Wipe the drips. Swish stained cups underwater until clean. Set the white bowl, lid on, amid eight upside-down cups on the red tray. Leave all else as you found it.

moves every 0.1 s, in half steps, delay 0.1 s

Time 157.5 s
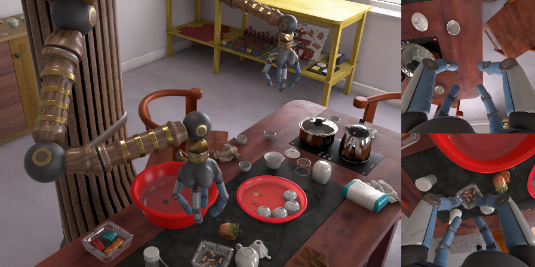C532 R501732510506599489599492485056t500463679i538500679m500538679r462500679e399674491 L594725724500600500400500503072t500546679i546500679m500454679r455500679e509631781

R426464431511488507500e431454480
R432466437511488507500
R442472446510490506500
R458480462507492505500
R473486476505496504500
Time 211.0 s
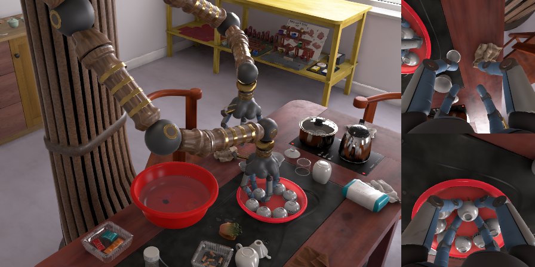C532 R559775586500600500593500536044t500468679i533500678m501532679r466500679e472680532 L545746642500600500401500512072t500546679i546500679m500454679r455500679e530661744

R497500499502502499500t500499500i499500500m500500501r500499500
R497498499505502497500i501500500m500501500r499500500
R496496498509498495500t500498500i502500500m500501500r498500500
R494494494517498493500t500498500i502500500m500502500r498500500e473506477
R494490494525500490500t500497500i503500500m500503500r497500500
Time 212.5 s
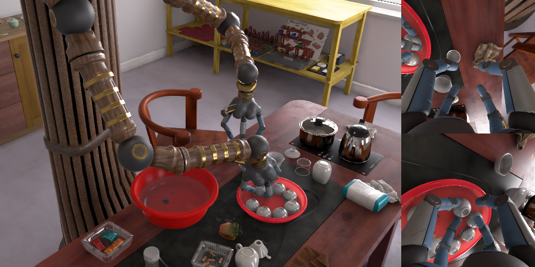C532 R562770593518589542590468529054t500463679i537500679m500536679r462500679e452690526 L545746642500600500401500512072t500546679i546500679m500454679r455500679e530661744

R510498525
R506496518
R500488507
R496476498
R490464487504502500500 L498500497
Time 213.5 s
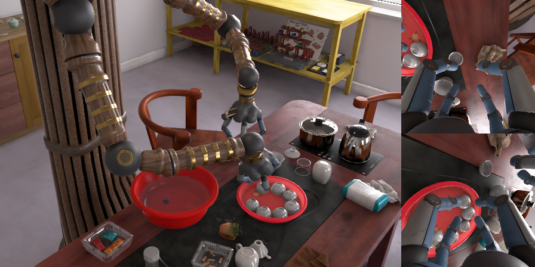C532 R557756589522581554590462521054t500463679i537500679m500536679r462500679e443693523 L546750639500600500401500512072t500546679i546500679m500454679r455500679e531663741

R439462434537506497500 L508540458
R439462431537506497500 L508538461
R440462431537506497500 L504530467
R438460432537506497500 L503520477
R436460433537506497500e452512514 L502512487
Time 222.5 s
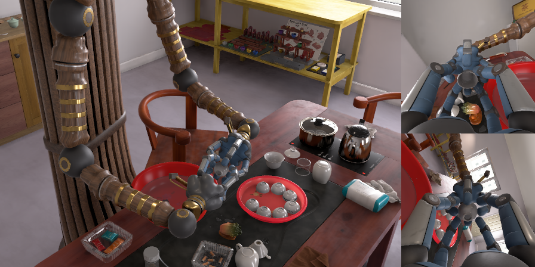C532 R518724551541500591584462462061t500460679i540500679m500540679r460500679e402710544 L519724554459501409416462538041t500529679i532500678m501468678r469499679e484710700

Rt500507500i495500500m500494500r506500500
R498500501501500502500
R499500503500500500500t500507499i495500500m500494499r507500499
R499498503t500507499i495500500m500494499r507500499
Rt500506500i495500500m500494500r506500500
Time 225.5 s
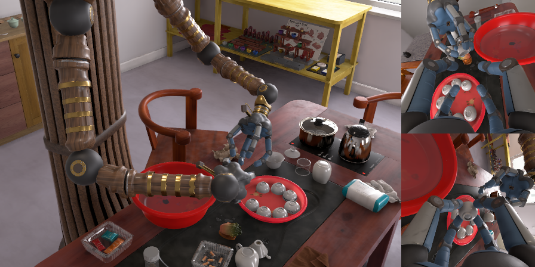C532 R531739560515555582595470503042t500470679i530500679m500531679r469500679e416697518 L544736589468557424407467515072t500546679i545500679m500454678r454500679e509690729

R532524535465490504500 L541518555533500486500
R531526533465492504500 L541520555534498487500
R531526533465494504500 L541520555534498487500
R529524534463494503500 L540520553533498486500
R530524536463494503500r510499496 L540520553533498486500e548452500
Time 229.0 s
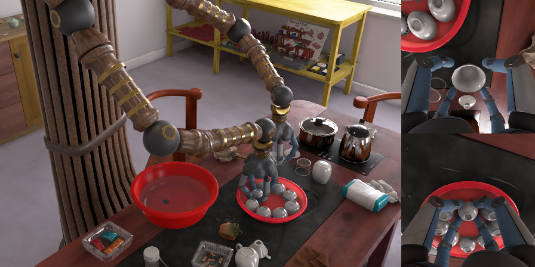C532 R557774584500600500595500532042t500470679i530500679m500531679r469500679e471679530 L579767634500600500400500495096t500558679i558500679m500442678r442500679e541662725

hold
L497500499
R497500499
hold
Rt500505498i495501498m500494498r508499497 Lt500497500i497500500m500502500r503500500
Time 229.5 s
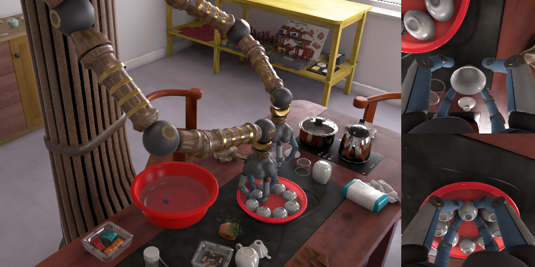C532 R557775584500600500595500532042t500470679i530500679m500531679r469500679e471680530 L579768634500600500400500495096t500558679i558500679m500442678r442500679e540663725

R497500499500502500500t500502499i498500499m500498499r503500499 Lt500495500i495500500m500504500r505500500
Rt500499500i501500500m500501500r499500500 L497498499500502500500t500495500m500504500
R497500499501502502500t500499500i501500500m500501500 L497498499500500500500t500495500i495500500m500504500r505500500
R499498498503500505500t500498500i502500500m500502500r498500500 Lt500495500i495500500m500504500r505500500
R499496498505498509500t500498500i503500500m500503500r497500500 Lt500495500i495500500m500504500r505500500
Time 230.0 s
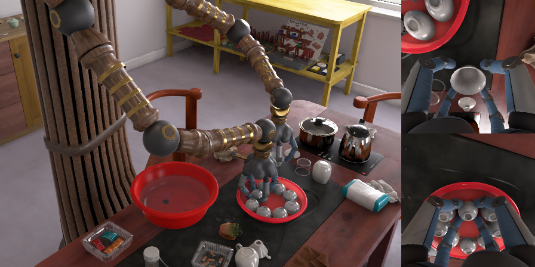C532 R557775584499600500595501531045t500468679i532500679m500532679r468500679e471680530 L579768634500600500400500495085t500551679i552500679m500447678r448500679e540663725

R501494497506498510500t500497500i503500500m500504500r496499500 Lt500495500i495500500m500504500r505500500
R501492497508500514500r496499500 Lt500495500i495500500m500504500r505500500
R502492496510500517500 Lt500495500i495500500m500504500r505500500
R502490496509500520500r499500500 Lt500495500i495500500m500504500r505500500
R502490496509500520500 Lt500495500i495500500m500504500r505500500
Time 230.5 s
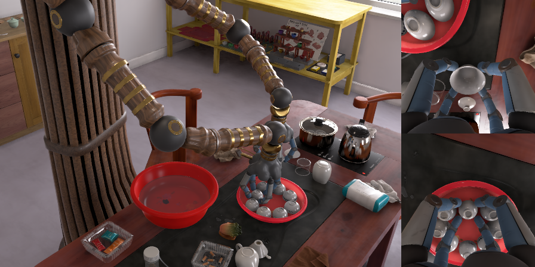C532 R557774584486599507594511532052t500465679i535500679m500536679r464500679e476677533 L579768634500600500400500495071t500543679i545500679m500453678r455500679e540663725

R501490497509500520500m500499500r501500500 L500494500t500501500i495500500m500499500r500499500
R502492496511500519500 L498488501t500497499i496500499m500504499r504500499
R502492496511500519500 L497476499t500493497i491500496m500510497r510500496
R501492497508500518500 L496462498t500489496i486500494m500516495r517501494
R501494497507500517500 L497448499
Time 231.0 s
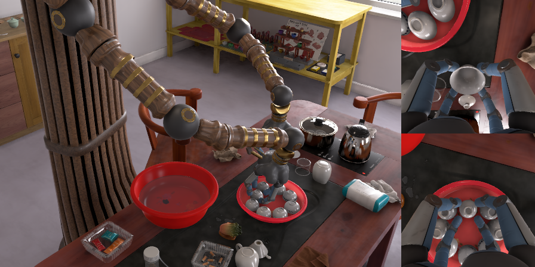C532 R558771584467593516590526534051t500465679i535500679m500535679r465500679e485672541 L579765634500600500400500495067t500541678i542500678m500454678r457500679e540662726

R501494497507500512500 L497444499e515474505
R499494498505500509500 L497456499
R497496499 L497472499
R497496499501500502500 L497486499
hold
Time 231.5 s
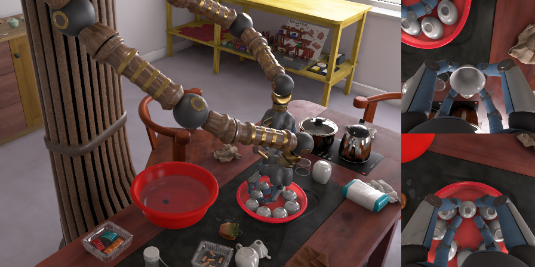C532 R558771584459589521588532535051t500465679i535500679m500535679r465500679e492667550 L579754634500600500400500495066t500541678i541500678m500455678r457500679e542657729

hold
hold
hold
hold
R495498499
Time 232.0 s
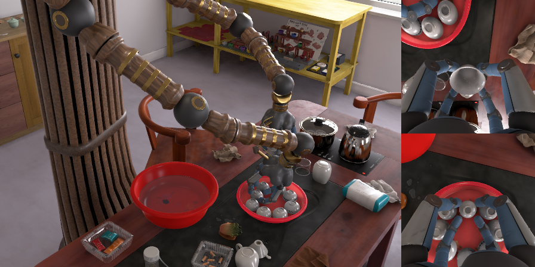C532 R559771584458589521588533536051t500465679i535500679m500535679r465500679e493667551 L579754634500600500400500495066t500541678i541500678m500455678r457500679e542657729

hold
R495496499
hold
hold
R496498500498502501500t500504500i497500500m500497500r503500500 Li487498495
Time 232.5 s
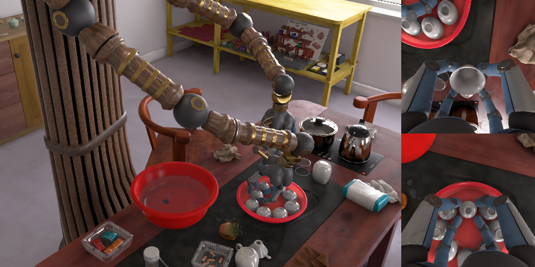C532 R558770584458589521588533536051t500465679i535500679m500535679r465500679e492667551 L579754634500600500400500495066t500541678i541500678m500455678r457500679e542657729

Rt500506500i495500500m500495500r505500500
R491498501t500506500i495500500r505500500
R488498503502498499500t500504500i495500500m500495500r505500500
R484500505t500504498i495500498m500495498r505500498
R482500506t500501500i498500500m500498500r502500500
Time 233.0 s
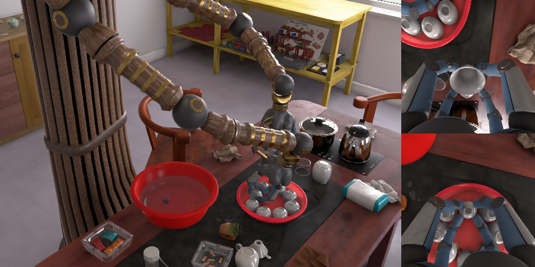C532 R557771584458589521587533535038t500472679i529500679m500530679r470500679e492668550 L579754634500600500400500495066t500540678i541500678m500455678r457500679e542657729

R482496506 L498496497
R486492504e499498491 L500496493
R495482499 L506498483
R498468492499500498500 L510498469
R491458480 L516500452500502500500
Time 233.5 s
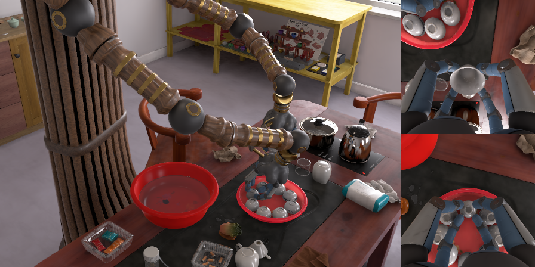C532 R555768585459589520588533535037t500472679i528500679m500528679r472500679e489669545 L580754632500600500400500495066t500540678i541500678m500455678r457500679e543657727

R478456466498500497500 L521500440
R462458450499500494500 L521498428502502499500e527496422
R446462439498500492500 L520498422501504497500e527492418
R438464429496500493500 L513498419499504498500e521496416
R434466425496500493500e426512423 L502500420499504498500e515500418
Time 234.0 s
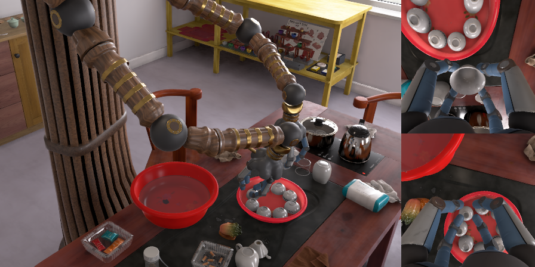C532 R546757573465592518590528534037t500472679i528500679m500528679r472500679e477672527 L586755613500600501400500498066t500540678i541500678m500455678r457500679e549657709

R432468426495500491500e421510428 L492500422499504498500e510502421
R432470426495500491500e422508436 L480500421e504502424
R434470425496500493500e423504443 L471500425499502498500e501504430
R434468425496500493500e423500447 L462500430499504498500e498506436
R434468425494498494500e427482438 L454500436e496506445
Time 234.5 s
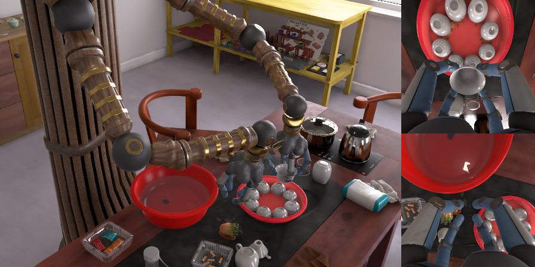C532 R529749552474595514592521533037t500472679i528500679m500528679r472500679e452676507 L582755592500600501400500500066t500540678i541500678m500455678r457500679e552657690

R434468425493498492500e431464431 L448500442499504498500e494506450
R436468424495500491500e424468440 L453500455e493506460
R435468427496500493500e418478455 L462498466498502501500e494506469
R435470427496500493500e418480462 L475498480
R437468426493500492500 L485498490
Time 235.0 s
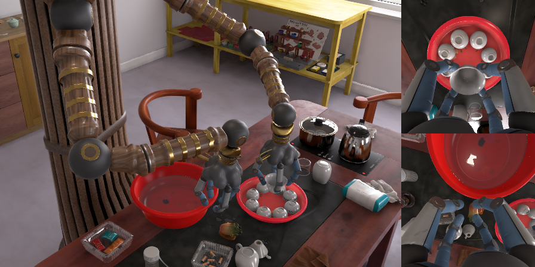C532 R512741532483598509594514533037t500472679i528500679m500528679r472500679e428670491 L570756579500600500400500503066t500540678i541500678m500455678r457500679e551658678

R437468426493500492500
R436468429496500493500 L498498501
R436468429496500493500
R433468428495500491500
R433468428495500491500e410468487
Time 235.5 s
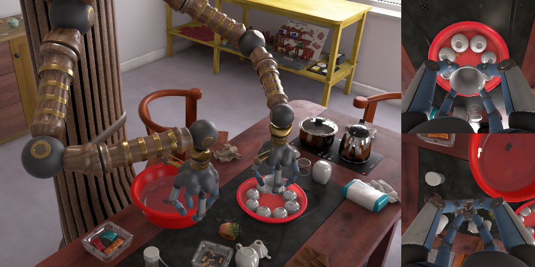C532 R494732511491600505595507532037t500472679i528500679m500528679r472500679e402665484 L569756577500600500400500503066t500540678i541500678m500455678r457500679e550659677

R436468429495500491500
R444472435494500494500 Lt500492497i488499496m500515495r516502494
R454476448494500494500
R469482467
R480488481499500498500
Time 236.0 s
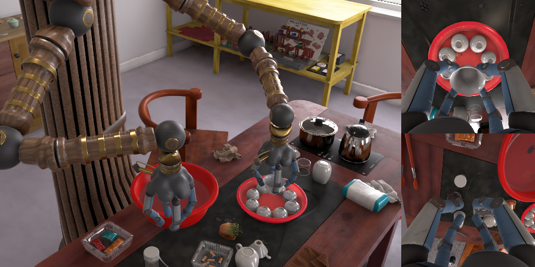C532 R480725493499600500595500532037t500472679i528500679m500528679r472500679e378657483 L569756577500600500400500503066t500540678i541500678m499455678r457500678e550659677

R491494492
hold
hold
hold
hold
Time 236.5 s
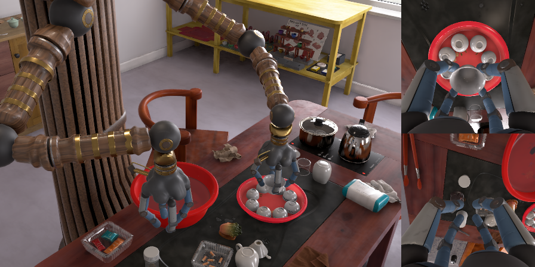C532 R478724491500600500595500532037t500472679i528500679m500528679r472500679e374656483 L569756577500600500400500503066t500540678i541500678m499455678r457500678e550659677

R498498504
hold
R501498506 L500496504
L501496506
R500498504
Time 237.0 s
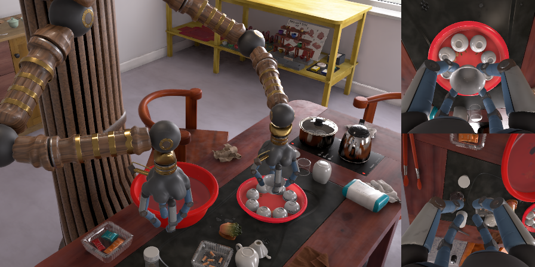C532 R478724492500600500595500532037t500472679i528500679m500528679r472500679e374656483 L570756578500600500400500503066t500540678i541500678m499455678r457500678e550659677

hold
hold
L498508501
L498520501
L497534502
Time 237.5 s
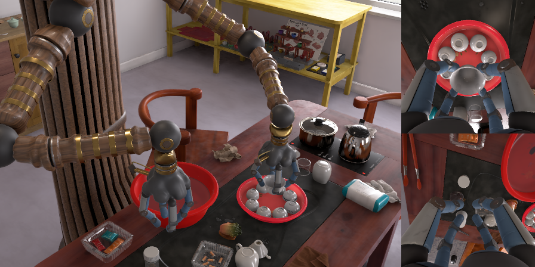C532 R478724492500600500595500532037t500472679i528500679m500528679r472500679e374656483 L570757578500600500400500503066t500540678i541500678m499455678r457500678e550659677

L497542499r516500494
L497542499e490512478
L498532501
L499520503
L498512504
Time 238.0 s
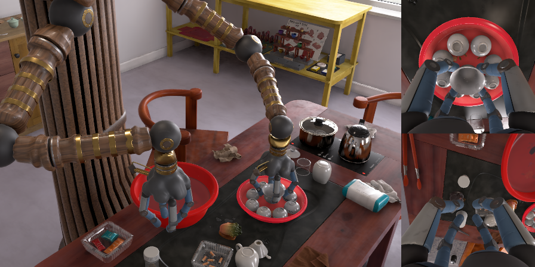C532 R478725492500600500595500532037t500472679i528500679m500528679r472500679e374656483 L569768577500600500400500503066t500540678i541500678m500455678r457500678e547663674

hold
hold
hold
hold
L499500503500502500500t500494498i491499497m500511496r511501496
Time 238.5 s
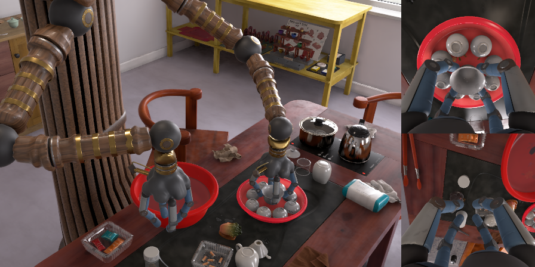C532 R478724492500600500595500532037t500472679i528500679m500528679r472500679e374656483 L569768577500600500400500503066t500540678i541500678m500455678r457500678e547664674

Lt500498499i497500499m500504499r504500499
L499500503500502500500t500501500i501500500m500499500r499500500
Lt500501500i501500500m500499500r499500500
Lt500501500i502500500m500498500r498500500
L498498501t500502500i502500500m500498500r498500500
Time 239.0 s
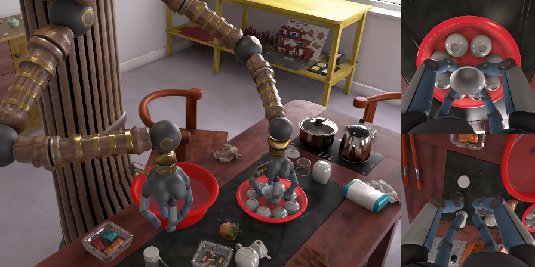C532 R478725492500600500595500532037t500472679i528500679m500528679r472500679e374656483 L569769578500600500400500504069t500542678i543500678m500454678r455500679e547664674

L498492501t500507500i506500500m500494500r495500500
L499484503500498500500t500512500i512500500m500489500r489500500
L501472506t500512500i511500500
L503462510m500495500r493500500
L510458522i504500500
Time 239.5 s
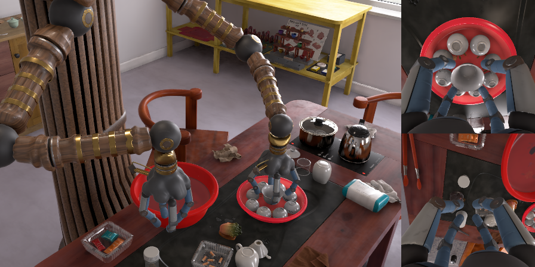C532 R478724492500600500595500532037t500472679i528500679m500528679r472500679e374656483 L570765578500600500400500504093t500555678i554500678m500443678r445500679e548663675

L515458538e515480535
L522464559e516480551
L529472575e511486563
L534478584e506488570
L536480590e501488571
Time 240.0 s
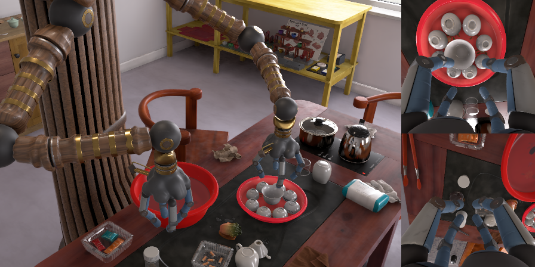C532 R478725492500600500595500532037t500472679i528500679m500528679r472500679e374656483 L576755592500600500400500504095t500557678i557500678m500443678r443500679e551659688

L537484592e499488570
L537488592e496488569
L537492592e494488566
L538496594e492488562
L537500592e488490560
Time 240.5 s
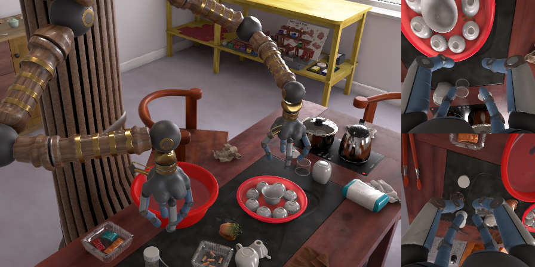C532 R478724492500600500595500532037t500472679i528500679m500528679r472500679e374656483 L586752617500600500400500504095t500557678i557500678m500443678r443500679e550655709

L537502592e486492556
L537508592e486494552
L536514590e485496546
L535520588e484498539
L535524586e484502532
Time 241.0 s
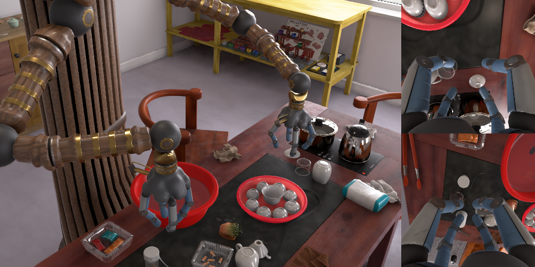C532 R478724492500600500595500532037t500472679i528500679m500528679r472500679e374656483 L596755641500600500400500504095t500557678i557500678m500443678r443500679e546653726

L531526577e485504527
L524522565e489504520
L517514546e493502511
L510508529e496502505
L503502512
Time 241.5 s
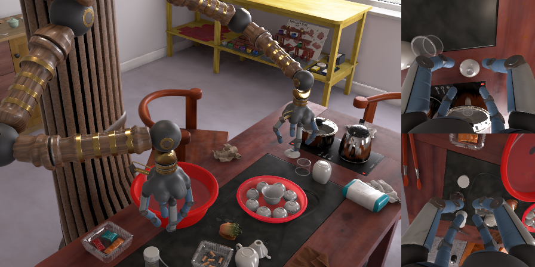C532 R478724492500600500595500532037t500472679i528500679m500528679r472500679e374656483 L604760658500600500400500504095t500557678i557500678m500443678r443500679e542654734

hold
hold
hold
hold
hold
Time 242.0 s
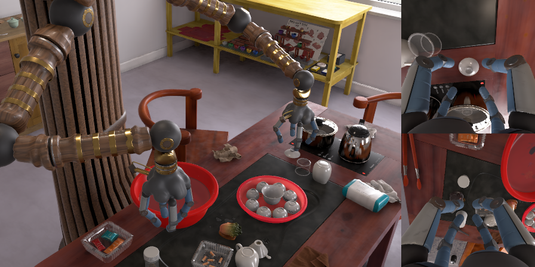C532 R478724492500600500595500532037t500472679i528500679m500528679r472500679e374656483 L604761659500600500400500504095t500557678i557500678m500443678r443500679e542654735

hold
L499500498
hold
L498498501
hold
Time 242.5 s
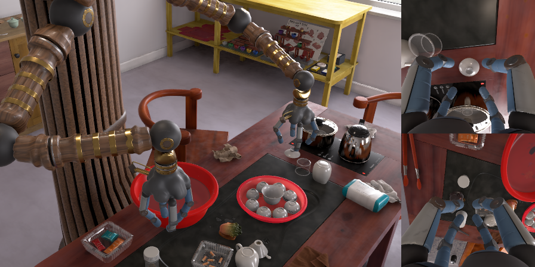C532 R478724492500600500595500532037t500472679i528500679m500528679r472500679e374656483 L604761659500600500400500504095t500557678i557500678m500443678r443500679e542654734

Lt500498500i498500500m500502500r502500500
L498502501t500493500i492500500m500507500r508500500
L498506501t500489500i489500500m500511500r512500500
L499512503t500489500i489500500m500511500r512500500
L499516503t500489500i489500500m500511500r512500500
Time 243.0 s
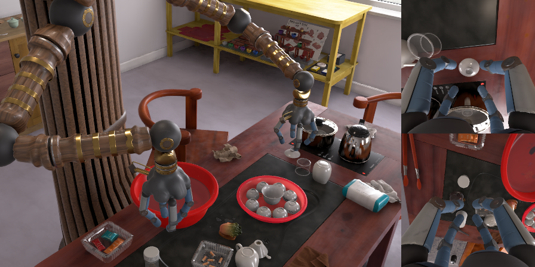C532 R478724492500600500595500532037t500472679i528500679m500528679r472500679e374656483 L604762659500600500400500504078t500548678i549500678m500451678r452500679e541654734

L498520504t500489500i489500500m500511500r512500500
L498522504t500489500i489500500m500511500r512500500
L499522503t500490500i489500500m500511500r506500500
L498522501t500496500i495500500m500504500r505500500
L498520501t500497500i495500500m500504500r504500500e502506487
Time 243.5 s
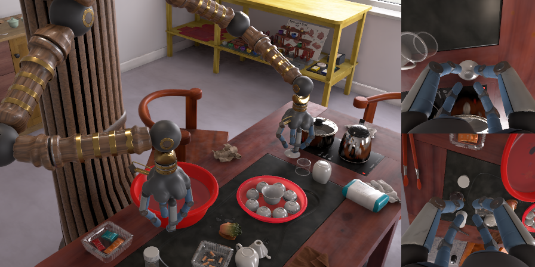C532 R478724492500600500595500532037t500472679i528500679m500528679r472500679e374656483 L604768659500600500400500504046t500532678i533500679m500466679r467500679e541657732

L498518501i498500499m500502499r503500499
L499512503t500495498i493500497m500507497r507500497
L498508501t500501500i500499500m500499500r501500500
Lt500498499i496500499m500503499r505500499
Lt500495498i492500497m500507497r508500496
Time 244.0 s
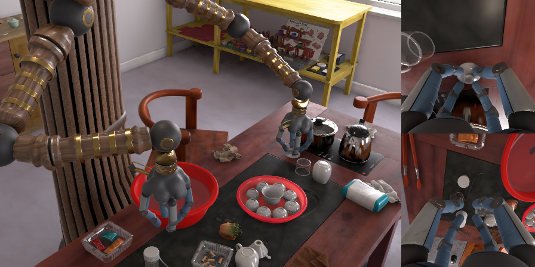C532 R478724492500600500595500532037t500472679i528500679m500528679r472500679e374656483 L604772659500600500400500504040t500529678i529500677m500470677r472500678e540659731

Lt500491496i488500494m500512495r513500494
Lt500503502i504500502m500496502r496500502
Lt500506503m500494504r491500504
Lt500505503i509500504r491500504
Lt500497501i504500502m500501502r496500502
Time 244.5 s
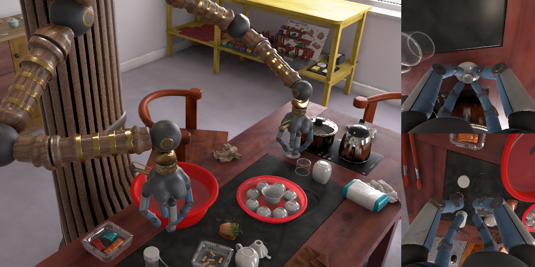C532 R478724492500600500595500532037t500472679i528500679m500528679r472500679e374656483 L604772659500600500400500504038t500529678i528500678m500471678r473500678e540659731

L498500501500502500500m500504501
Lt500495500m500505500
L498498501499498498500t500495500m500506500
Lt500495500m500506500
Lt500495500m500506500
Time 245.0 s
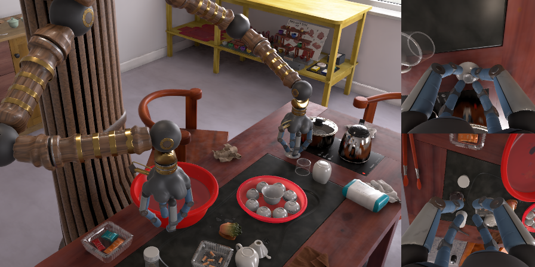C532 R478724492500600500595500532037t500472679i528500679m500528679r472500679e374656483 L604772659501600500400501503027t500522679i531500679m500476679r470500679e540659731

Lt500495500m500506500
Lt500499499i498500499m500503498r502500499
Lt500497497i493500497m500507496r507500497
Lt500495497i491500497m500509495r509500497
L498492501m500507496
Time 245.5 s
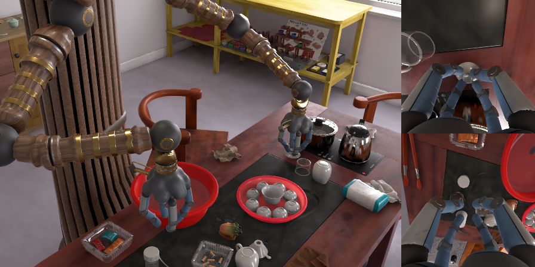C532 R478724492500600500595500532037t500472679i528500679m500528679r472500679e374656483 L604772659501600500400501503020t500520678i527500678m500480679r474500678e540659731

L498482501r503500499
L497468499i499500499
L496456493
L489454476e514480496
L480458456e519482485
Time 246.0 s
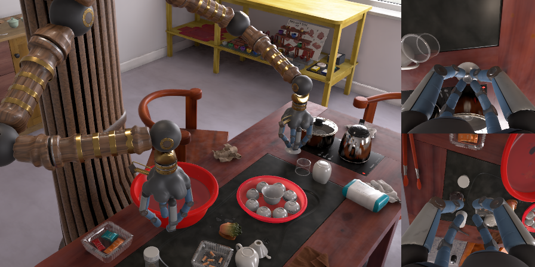C532 R478724492500600500595500532037t500472679i528500679m500528679r472500679e374656483 L603765658501600500400501503019t500519679i522500676m500480679r479500676e540657733

L470468432e520494467
R498500501 L465478414e521502453
L458484407e521506444
L458484407e521506440
L458486407498500501500e520508435
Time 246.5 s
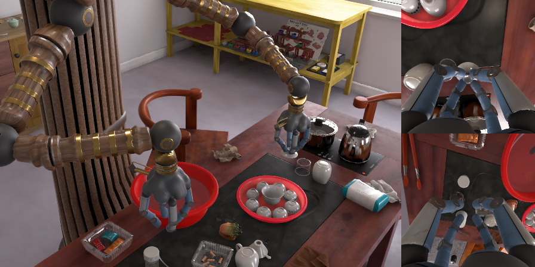C532 R478725492500600500595500532037t500472679i528500679m500528679r472500679e374656483 L595758637501600500400501503019t500519679i522500676m499480679r479500676e545655725

L460486406e518508432
L460486406e517508430
L458484407e515506427
L458484407e513504423
L460484406e511502420
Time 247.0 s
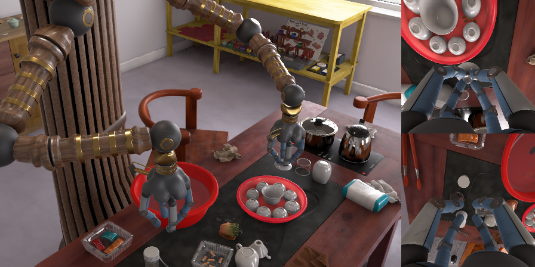C532 R478724492500600500595500532037t500472679i528500679m500528679r472500679e374656483 L583754610500600500400500503019t500519679i522500676m499480679r479500676e550657708

L460486406e509502416
L458484407e507502415
L462486414e502502420
L465486423e499500427
L474490446e499500445
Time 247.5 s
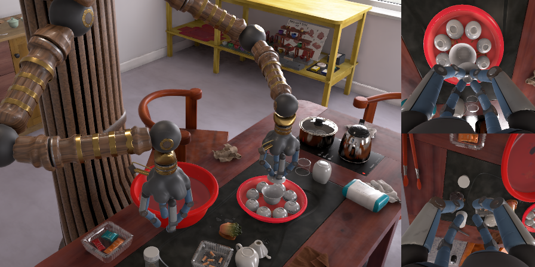C532 R478725492500600500595500532037t500472679i528500679m500528679r472500679e374656483 L573751585500600500400500503019t500519679i522500676m500480679r479500676e552657686

L483492466e500498463
L492496486
hold
hold
L499498503
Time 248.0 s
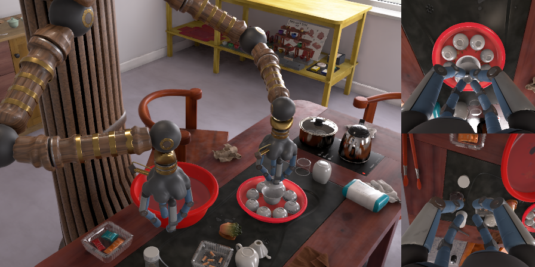C532 R478725492500600500595500532037t500472679i528500679m500528679r472500679e374656483 L570750578500600500400500503019t500519679i522500676m499480679r479500676e552656679

hold
L498500501
L499506503
L499516503
L499528503
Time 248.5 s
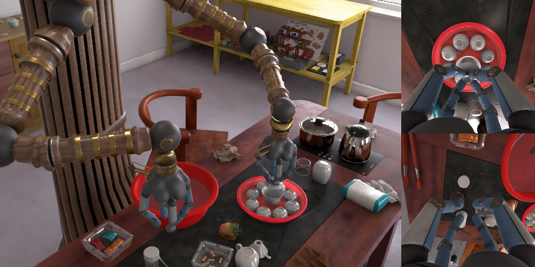C532 R478725492500600500595500532037t500472679i528500679m500528679r472500679e374656483 L570751578500600500400500503019t500519679i522500676m499480679r479500676e552657678

L498534501
L498532501
L499526503
L498520504
L497516502
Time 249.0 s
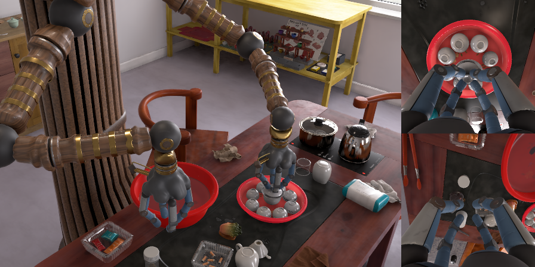C532 R478725492500600500595500532037t500472679i528500679m500528679r472500679e374656483 L570759578500600500400500503019t500519679i522500676m499480679r479500676e549661677

L498508501
L499504503
Lt500495497m501506497
hold
hold
